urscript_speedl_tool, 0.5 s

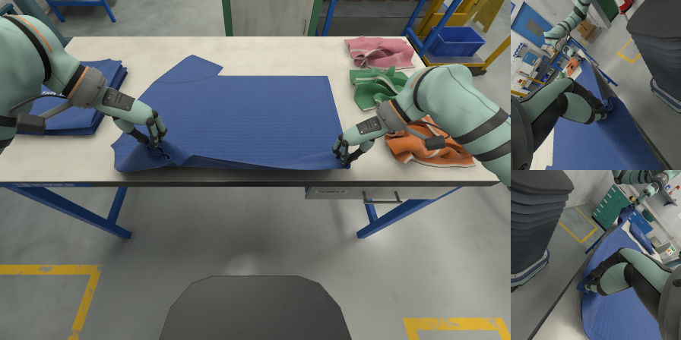R 211 417 276, 0 100 -9, -100 0 0, 0, tips 13 29 105, 18 42 106, 3 42 105. L -205 334 264, 0 100 0, -100 0 -4, 0, tips 13 -31 105, 18 -43 106, 6 -43 105. Base. Head 0 49. Camera 1302, 0 86 51, 100 0 0

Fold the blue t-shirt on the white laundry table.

speedl(in_tool([-0.005, 0.000, 0.002, 0.00, 0.01, 0.00]), a=5) # right
rq_move(255) # right
set_thumb([0.000, 0.000, 0.000]) # right
set_index([0.000, 0.000, 0.000]) # right
set_middle([0.000, 0.000, 0.000]) # right
speedl(in_tool([-0.004, 0.000, 0.003, 0.00, 0.01, 0.00]), a=5) # left
rq_move(255) # left
set_thumb([0.000, 0.000, 0.000]) # left
set_index([0.000, 0.000, 0.000]) # left
set_middle([0.000, 0.000, 0.000]) # left
set_base([0.159, 0.000, -0.003])
set_head([0.00, 0.00])
